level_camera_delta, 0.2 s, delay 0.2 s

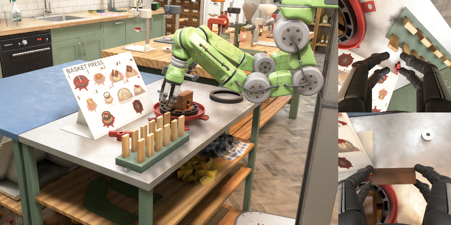R 43 479 1730, -42 85 32, 60 0 80, 84, tips 18 -51 147, 18 48 147, -18 49 147, -18 -52 147. L 0 472 1366, -27 96 5, 6 7 -100, 20, tips 18 18 146, 18 -18 146, -18 -18 147, -18 18 146. Base. Camera 630, 1 36 93, 100 -2 0

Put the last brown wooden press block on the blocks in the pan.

R485507401501494502485t500518500i500472497m500473497r500528498 L500500500500500500501t500500500i500500500m500500500r500501500 B500500500
